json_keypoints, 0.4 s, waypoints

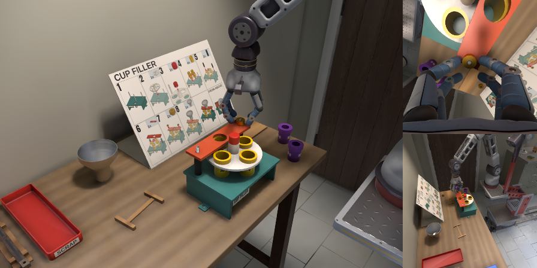R 731 135 161, 0 0 -100, 88 47 0, 31, tips 18 -23 147, 18 24 146, -18 23 147, -18 -23 146. Base. Camera 236 836 657, 57 -61 -55, -74 -68 -1
{"arm": {"points": [730.4, 135.2, 280.6, 708.1, 122.9, 160.6, 753.6, 146.8, 160.7], "thumb": [18.4, -23.5, 146.7], "index": [18.4, 24.0, 146.3], "middle": [-18.4, 23.3, 146.6], "ring": [-18.4, -22.8, 146.4]}, "base": [0.0, 0.0, 0.000]}

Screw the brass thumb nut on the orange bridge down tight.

{"arm": {"points": [740.1, 144.2, 280.7, 730.1, 119.8, 160.9, 749.8, 167.1, 160.5], "thumb": [18.4, -24.1, 146.7], "index": [18.4, 23.6, 146.2], "middle": [-18.4, 23.4, 146.6], "ring": [-18.4, -22.5, 146.1]}, "base": [-0.3, 0.0, 0.000]}
